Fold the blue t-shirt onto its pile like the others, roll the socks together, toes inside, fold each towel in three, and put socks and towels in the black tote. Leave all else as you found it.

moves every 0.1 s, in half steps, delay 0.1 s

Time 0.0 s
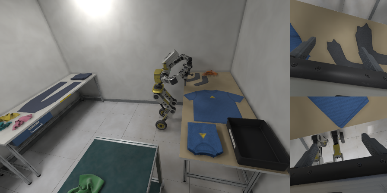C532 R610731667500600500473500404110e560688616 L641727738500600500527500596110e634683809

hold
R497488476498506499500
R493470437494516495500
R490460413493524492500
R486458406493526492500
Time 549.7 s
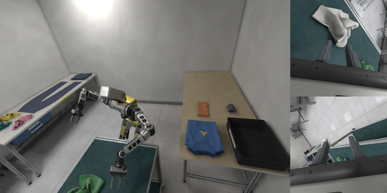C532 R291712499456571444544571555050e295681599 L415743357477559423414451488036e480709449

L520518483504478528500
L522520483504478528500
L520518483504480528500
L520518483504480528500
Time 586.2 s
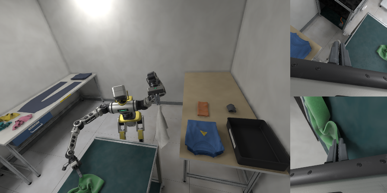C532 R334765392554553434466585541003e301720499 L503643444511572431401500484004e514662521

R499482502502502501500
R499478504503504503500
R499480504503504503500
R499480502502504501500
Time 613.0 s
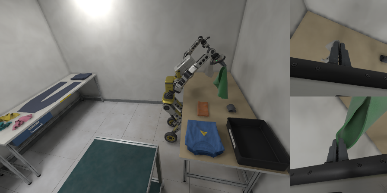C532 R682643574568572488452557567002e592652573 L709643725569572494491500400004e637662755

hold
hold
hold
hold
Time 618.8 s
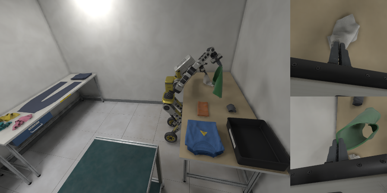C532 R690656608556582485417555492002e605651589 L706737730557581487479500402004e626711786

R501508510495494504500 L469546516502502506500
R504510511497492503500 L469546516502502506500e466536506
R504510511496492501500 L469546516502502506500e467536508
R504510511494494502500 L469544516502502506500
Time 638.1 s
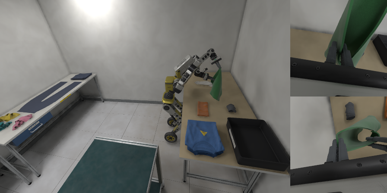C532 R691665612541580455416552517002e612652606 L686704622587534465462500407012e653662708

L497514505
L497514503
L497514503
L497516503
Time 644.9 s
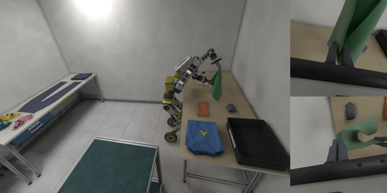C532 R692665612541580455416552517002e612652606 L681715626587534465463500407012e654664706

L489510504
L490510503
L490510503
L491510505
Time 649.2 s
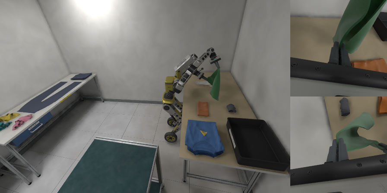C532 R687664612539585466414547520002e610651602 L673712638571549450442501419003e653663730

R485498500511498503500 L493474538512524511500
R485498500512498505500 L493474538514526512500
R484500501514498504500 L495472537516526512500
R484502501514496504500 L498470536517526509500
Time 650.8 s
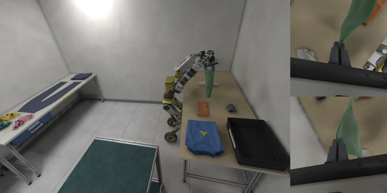C532 R673670613531595505408528527002e602653581 L675689666516590460402512487003e650672751

R485524500512498505500 L516488510522522497500
R486524502511498503500 L513490509522520495500
R485524500511498503500 L512490505520518496500
R488522502509496503500 L512490505517518495500
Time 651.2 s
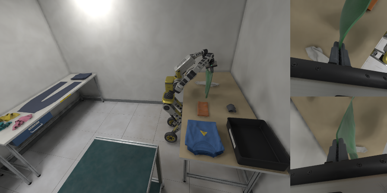C532 R670675613528595514407524528002e599655574 L678686668513595473401514504003e652668744

R488522502509496503500 L511494503517518495500
R490520501509498503500 L509496501515514495500
R491520499507498504500 L508496500513512496500
R494518500505498503500 L506496500511512495500
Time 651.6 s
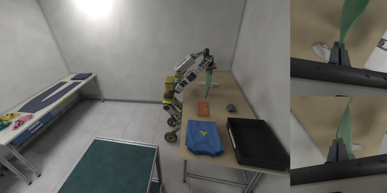C532 R668680613526594521406520527002e598658568 L680685668513598483403516517003e653666738

R494516502504500501500 L506498500509510495500
R492512502504500501500 L504498501509508495500e494490487
R496510499505498503500 L504498499508506498500
R498506499 L502498499504504499500e490488495
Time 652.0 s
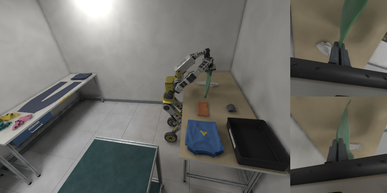C532 R667683614525594524405518527002e597660565 L682684668515598489405517525003e653664735

R498504501 L502500499502502499500e489488499
Le492492500
L500500500500502500500
hold
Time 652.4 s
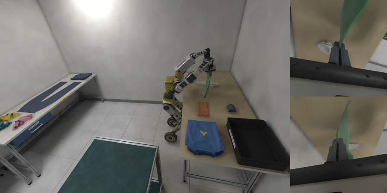C532 R666684614524594525405517527002e597660564 L682684668515598490405517527003e651662734

hold
R500500500
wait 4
R500506500 L501508502
R501512498 L503516503
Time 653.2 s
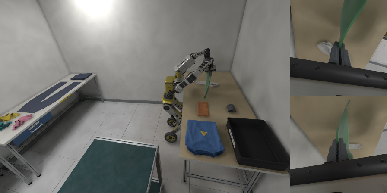C532 R666684614524594525405517527002e597660565 L682684668515598490405517527003e651662734

R501516498 L505520503
R501516498 L502520501
R501516498 L503520503
R501516498e494500495 L503522503
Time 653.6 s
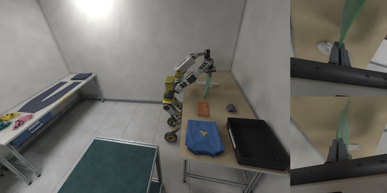C532 R667687613524594525405517527002e597662563 L683688669515598490405517527003e652664736

R503518497 L507522502
R505518496 L508522500
R509520495 L510522499
R511518495 L510522499
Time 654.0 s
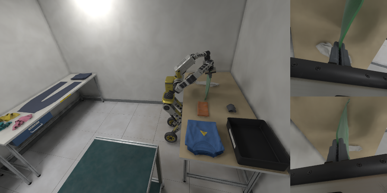C532 R667691613524594525405517527002e597662562 L684693669515598490405517527003e653666737

R515516495 L516520497
R519516494 L522516495
R523516493 L523516493
R523516493 L523516493
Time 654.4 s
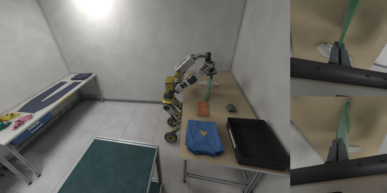C532 R671695612524594525405517527002e599664562 L687697669515598490405517527003e655668737

R524516495 L523514493
R525516494 L525516492
R527520492499500498500 L527522492499500498500
R529528491 L531528491
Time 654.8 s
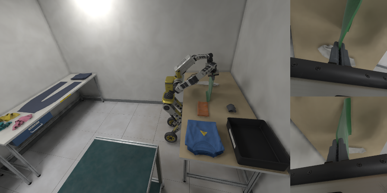C532 R676698610524594525405517527002e602665562 L692700667515598490405517527003e657670735

R531530491 L533530490
R533532490 L531530491499500498500
R533532490499500498500 L531530491
R533530490e514508504 L531530493
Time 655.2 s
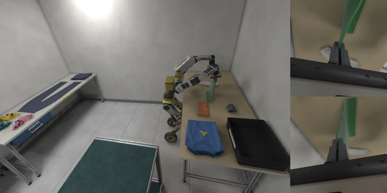C532 R683704608525594525405518526002e606668562 L699707665516598490405518527003e660673733

R531530491499500498500 L533532490499502496500
R531532491499500496500 L533532490
R533534490 L533532490499500496500
R533532490499500496500 L533532490499500496500e507510489
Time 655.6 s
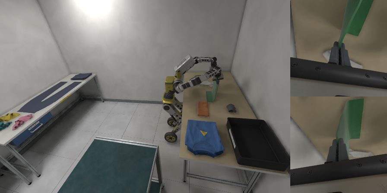C532 R689711606527593524406520526002e610670563 L706713663517598489406520527003e663676731

R533532492 L533534490498500494500
R533532490501502496500 L533532490
R533534490499502496500 L533532492499500496500
R533532490499500496500 L533532492499500496500
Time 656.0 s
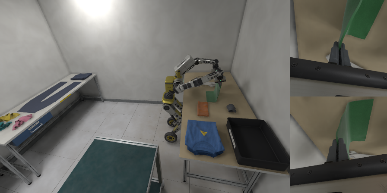C532 R697718604529593524406522527002e614674564 L713721661520597488406523527003e665679728

R533532492499500496500 L533532490498500494500
R533532490498500494500 L533532490498500494500
R533532490498500494500 L533532490500502494500
R533532490498500494500 L533532490498500492500
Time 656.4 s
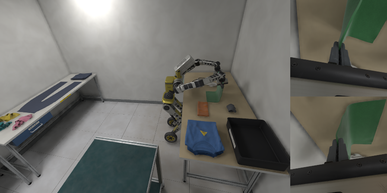C532 R704725602532592523407526526002e619678565 L720728659523597488407526526003e667683725

R533532490498500494500 L533532490498500492500
R533532490498500494500 L533532492498500494500
R533532490498500492500 L533532490498500494500
R531532491498500492500 L533532490498500494500
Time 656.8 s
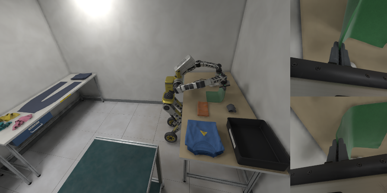C532 R711732600535591522408530526002e623683566 L727735657527595487408530526003e669687722

R529528491498500494500 L529528491498500492500
R525526492498500494500 L525526492498500492500
R523524493498500492500e511508507 L525524494498500492500
R523522493498500492500 L525524492498500494500
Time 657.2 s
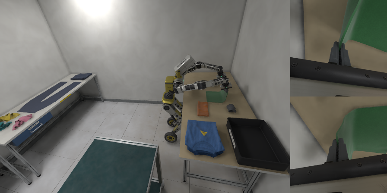C532 R717739598539590521409534525002e626687567 L734741655532594485410534526003e671691720

R525522492498500494500 L523524493498500494500
R523524493498500494500 L521522494498500494500
R513514496 L513514496498500494500
R504504499
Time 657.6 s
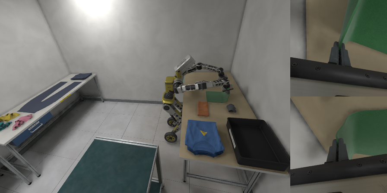C532 R722744597543588520411538525002e629690569 L739746654535592484411538525003e672694717

R500498500499500498500
hold
R500500500
hold
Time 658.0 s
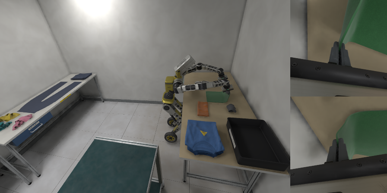C532 R723744597544588519411539525002e629690569 L739747654536592484412539525003e672695717

hold
hold
hold
R501500502
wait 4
R494506502499500498500 L497508503499500498500
R487512504499500496500 L491514505499500496500
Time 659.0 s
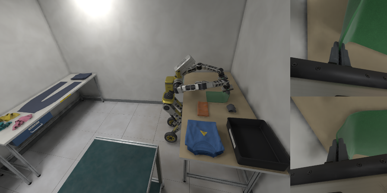C532 R723744597544588519411539525002e629690569 L739747654536592484412539525003e672695717

R483516505498500494500 L489516505498500494500
R485516505498500494500 L489514505
R485514505498500494500 L487516506499500496500
R483514505498500494500 L485516507498500494500
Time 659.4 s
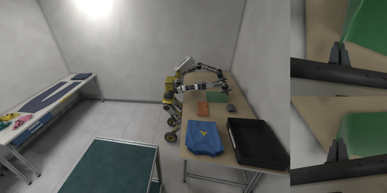C532 R720748598547586519413542524002e626689566 L737750655539591483413542525003e672695721

R481516506498500494500 L485514505498500492500e496490520
R479516506498500494500 L485514505498500492500
R480516504498500494500 L485516507498500494500
R480518504498500494500e487500485 L485516507498500494500
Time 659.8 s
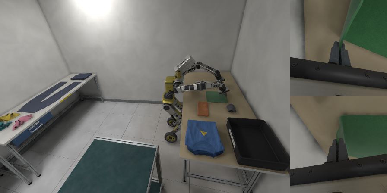C532 R716751599551584517415546524002e623687563 L734753656543588482415547524003e671694726

R481520506498500494500e486506483 L485518505498500494500
R479522506500500492500e487504485 L483520505500500492500
R479524506498500492500e487506485 L483522507498500492500
R479522506498500492500e488512483 L483522507498500492500
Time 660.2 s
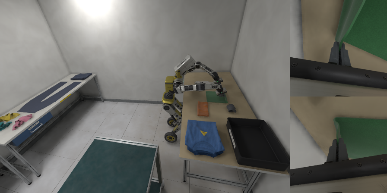C532 R711755601555582517417551524002e620688560 L730757657547586481417551524003e671694729

R480524508498500492500e490518482 L481522506498500492500
R479524506498500492500e490520482 L483522505498500492500
R483522505498500492500e491518484 L485522505498500492500
R485522505498500492500e495514489 L485522507500500492500
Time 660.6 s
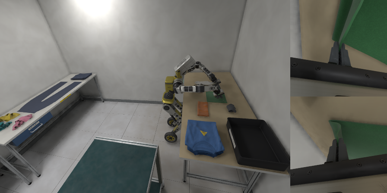C532 R707760602559579515420556523002e618691556 L726762658552583480420556522003e670694733

R485524505498500492500e496510493 L487520506498500492500
R485522505498500492500 L487520504498500492500
R484522503498500492500 L487520504498500492500
R484522503498500492500 L487520504498500492500
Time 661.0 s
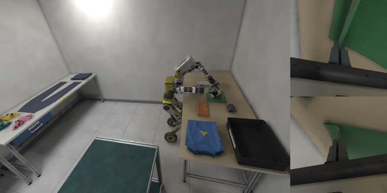C532 R703765603564576514423560522002e617694554 L723766659556580478423560522003e670696735

R489518504498500494500 L489516504498500494500
R492516502499500496500 L492512502499500496500
R494514502499500496500 L496512501499500496500
R494514502499500496500 L496512501
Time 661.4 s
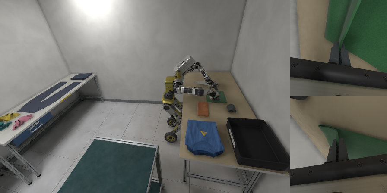C532 R701769604567573513426564521002e616698552 L721770660560577477426564521003e670699736

R494512502499500496500 L494512502499500496500
R496512499 L494510502
R498508499499500498500
hold
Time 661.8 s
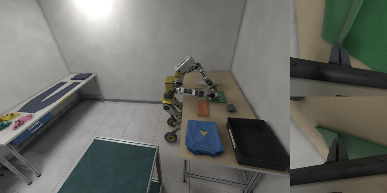C532 R700772604568572513427565521002e616701551 L720773660561575477427565520003e671700737

hold
hold
R500498500500500500527 L500498500500500500527
R500496500 L500496500
R500494500 L502494499
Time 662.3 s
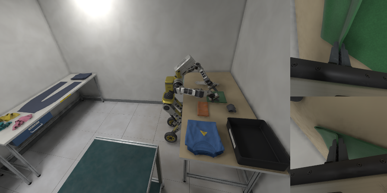C532 R700772604568572513427566521006e616701551 L720773660561576477427565521009e671701737

R498500501 L500498500
R500498500 L500496500
R500496500499500502500 L500494500
R500498500499502511500 L500498500504500507500
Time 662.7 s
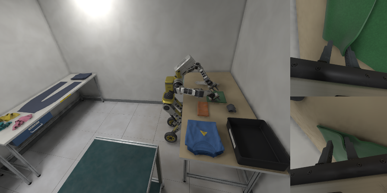C532 R700771604569572513427566520029e615701551 L720772660561576477427565520030e671700737

R501502502498506520500e515488516 L500502500507500517500e502482485
R501504502497506524500 L499504498509498522500
R499506502497506526500 L498504499507498523500
R499504502497506526500 L496504499507500523500
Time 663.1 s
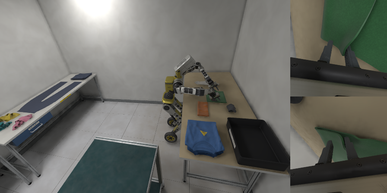C532 R699771604560580510421557522029e618698554 L720772660553582481421557523030e671697734

R497504503499504523500 L498504501509500522500
R499504502499504523500 L498504499508500520500
R499504502497506526500 L498504499508498520500
R497504505497506524500 L496504499506498521500
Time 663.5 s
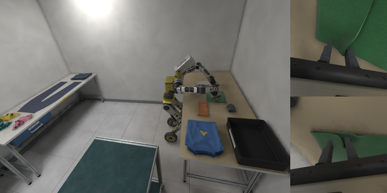C532 R699772604545589507412542524029e623696559 L719772660539591486413542525030e672697730

R495504504496504522500 L493504498506500521500
R494506502494502523500 L494504500508500519500
R497504503494502523500 L494504500508500519500
R497504503494502523500 L494504502508500519500
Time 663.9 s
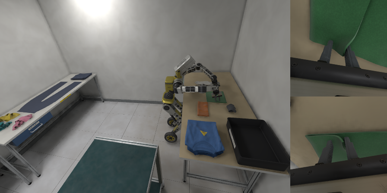C532 R698773605528596502407526526029e627696564 L718773660525596491407526526030e673699726

R495504504496502520500 L492504502507500517500
R491502505498502515500 L490502501506500513500
R489500504499502509500 L487502504503500510500
R488500502500500506500 L485500505502500506500
